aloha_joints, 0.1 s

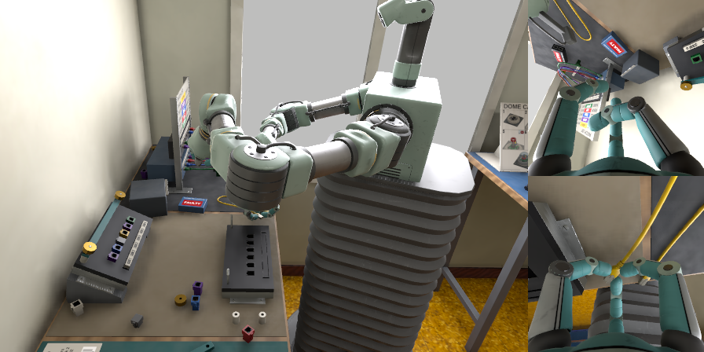R joints 70 -4 -91 96 107 -112 -115, 364 123 23, -1 0 -100, -32 -95 0, 13, tips 0 -16 132, 12 7 131, -12 7 131. L joints 99 65 -93 122 104 -67 -7, 506 232 235, 44 -39 -81, 2 90 -43, 31, tips 0 -29 102, 18 -11 146, -18 -10 147. Torso joints 414. Base. Camera 41 1024 697, 29 -83 -48, -93 -35 5
[1.733, 1.142, -1.627, 2.127, 1.809, -1.176, -0.130, 0.22, 0.000, -0.029, 0.102, 0.018, -0.011, 0.146, -0.018, -0.010, 0.147, 1.220, -0.077, -1.594, 1.667, 1.864, -1.960, -2.003, 0.09, 0.000, -0.016, 0.132, 0.012, 0.007, 0.131, -0.012, 0.007, 0.131, 0.414, 0.000, 0.000, 0.000]

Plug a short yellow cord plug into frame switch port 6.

[1.734, 1.141, -1.627, 2.127, 1.810, -1.178, -0.130, 0.22, 0.000, -0.029, 0.102, 0.018, -0.011, 0.146, -0.018, -0.010, 0.147, 1.334, -0.042, -1.556, 1.742, 2.005, -1.998, -1.949, 0.00, 0.000, -0.011, 0.130, 0.008, 0.003, 0.128, -0.009, 0.003, 0.129, 0.413, 0.000, 0.000, 0.000]
